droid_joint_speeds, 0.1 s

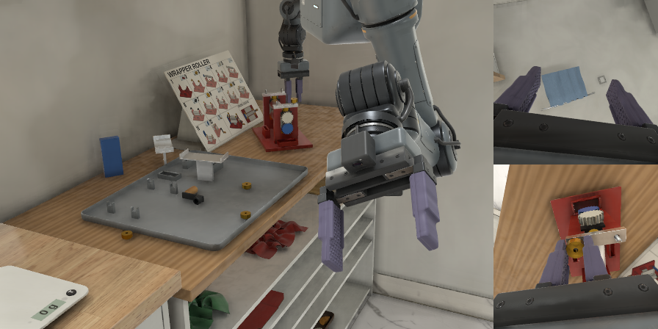R joints 96 137 -121 101 -64 -9 138, 15 -649 1015, 0 0 -100, 100 8 0, 24. L joints -20 0 66 134 0 -70 -10, 161 702 1208, 19 82 -54, -77 47 44, 94. Torso joints 624. Base. Camera 331 1212 1499, -8 -93 -35, -99 10 -4

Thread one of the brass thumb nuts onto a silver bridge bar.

[0.01, 0.06, 0.01, 0.00, 0.05, 0.05, -0.06, 0.58, 0.00, 0.00, 0.00, 0.00, -0.01, 0.00, 0.00, 0.00, 0.000, 0.000, 0.000, 0.00]
